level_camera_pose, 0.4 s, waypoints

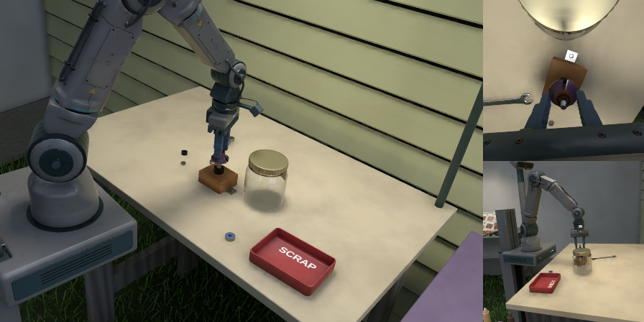R 14 651 1119, 0 100 0, -32 0 -95, 38. Base. Camera 763, 6 52 85, 99 -11 0
R503663530500600500468500405038 B500500500

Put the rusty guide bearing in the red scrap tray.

R503663530500600500468500405000
